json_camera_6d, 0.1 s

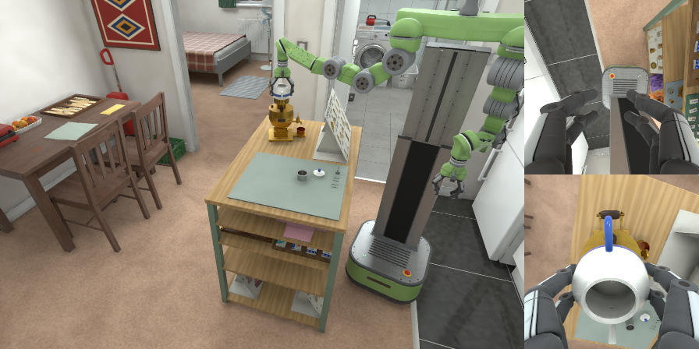R 113 -474 1758, 1 81 59, 100 0 -3, 90, tips 19 -54 147, 18 52 147, -18 51 147, -18 -53 147. L 801 77 1340, 2 81 58, -85 -30 44, 40, tips 18 28 146, 18 -28 146, -18 -28 146, -18 28 146. Base. Camera 1794, -2 -81 -58
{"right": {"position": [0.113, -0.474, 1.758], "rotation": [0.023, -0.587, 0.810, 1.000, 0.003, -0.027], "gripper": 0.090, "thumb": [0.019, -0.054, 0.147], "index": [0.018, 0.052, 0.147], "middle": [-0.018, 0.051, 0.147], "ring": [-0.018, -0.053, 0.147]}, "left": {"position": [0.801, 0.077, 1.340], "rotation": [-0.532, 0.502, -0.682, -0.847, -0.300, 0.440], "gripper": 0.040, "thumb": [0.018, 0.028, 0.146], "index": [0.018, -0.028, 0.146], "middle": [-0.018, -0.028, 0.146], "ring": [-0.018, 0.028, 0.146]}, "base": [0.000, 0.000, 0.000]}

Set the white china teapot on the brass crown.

{"right": {"position": [0.113, -0.474, 1.757], "rotation": [0.023, -0.584, 0.811, 1.000, 0.002, -0.028], "gripper": 0.080, "thumb": [0.019, -0.053, 0.147], "index": [0.018, 0.049, 0.147], "middle": [-0.018, 0.048, 0.147], "ring": [-0.018, -0.050, 0.147]}, "left": {"position": [0.801, 0.077, 1.340], "rotation": [-0.532, 0.502, -0.682, -0.847, -0.300, 0.440], "gripper": 0.040, "thumb": [0.018, 0.028, 0.146], "index": [0.018, -0.027, 0.146], "middle": [-0.018, -0.027, 0.146], "ring": [-0.018, 0.027, 0.146]}, "base": [0.000, 0.000, 0.000]}
